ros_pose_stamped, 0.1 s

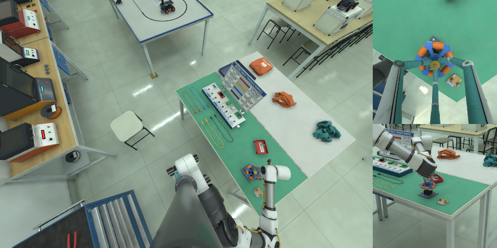R 494 -209 105, 0 1 -100, 22 -97 -1, 20, tips 0 -16 198, 16 6 198, -14 10 198. Base. Camera 3 42 1184, 16 33 -93, 89 -46 0
pose: {position: {x: 0.4935, y: -0.2088, z: 0.1045}, orientation: {x: -0.994, y: -0.113, z: 0.000, w: 0.003}}
gripper: {position: 0.0203}
thumb: {thumb_x: 0.0000, thumb_y: -0.0161, thumb_z: 0.1976}
index: {index_x: 0.0157, index_y: 0.0056, index_z: 0.1981}
middle: {middle_x: -0.0138, middle_y: 0.0099, middle_z: 0.1980}
base: {forward: 0.0000, left: 0.0000, turn_left: 0.000}

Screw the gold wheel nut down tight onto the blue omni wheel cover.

pose: {position: {x: 0.4927, y: -0.2086, z: 0.1042}, orientation: {x: -0.994, y: -0.111, z: 0.001, w: 0.004}}
gripper: {position: 0.0228}
thumb: {thumb_x: 0.0000, thumb_y: -0.0174, thumb_z: 0.1977}
index: {index_x: 0.0171, index_y: 0.0069, index_z: 0.1983}
middle: {middle_x: -0.0156, middle_y: 0.0107, middle_z: 0.1980}
base: {forward: 0.0000, left: 0.0001, turn_left: 0.000}
